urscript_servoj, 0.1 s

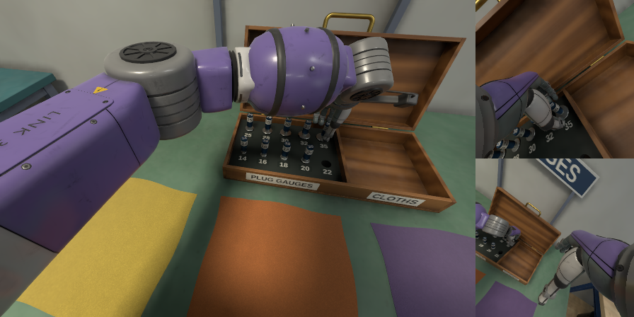R joints 45 118 29 102 -64 87 -156, 390 -352 403, 0 0 -100, 100 0 0, 96, tips 15 -12 123, 21 106 124, 4 106 125, -13 107 122. L joints 119 -4 -91 69 53 -75 72, 602 -156 62, 2 0 -100, -99 12 -2, 43, tips 15 -18 124, 21 -75 126, 4 -76 125, -13 -75 122. Torso joints 361. Base. Head 9 49. Camera 183 12 387, 65 10 -75, 15 -99 0
servoj([0.7805, 2.0647, 0.5034, 1.7826, -1.1220, 1.5188, -2.7198]) # right
rq_move(0) # right
set_thumb([0.015, -0.012, 0.123]) # right
set_index([0.021, 0.106, 0.124]) # right
set_middle([0.004, 0.106, 0.125]) # right
set_ring([-0.013, 0.107, 0.122]) # right
servoj([2.0842, -0.0775, -1.5866, 1.2062, 0.9169, -1.3060, 1.2630]) # left
rq_move(142) # left
set_thumb([0.015, -0.018, 0.124]) # left
set_index([0.021, -0.075, 0.126]) # left
set_middle([0.004, -0.076, 0.125]) # left
set_ring([-0.013, -0.075, 0.122]) # left
set_torso([0.361])
set_base([0.000, 0.000, 0.0000])
set_head([0.1514, 0.8496])

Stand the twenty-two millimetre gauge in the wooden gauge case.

servoj([2.0914, -0.0771, -1.5795, 1.2077, 0.9225, -1.3134, 1.2583]) # left
rq_move(141) # left
set_ring([-0.013, -0.076, 0.121]) # left
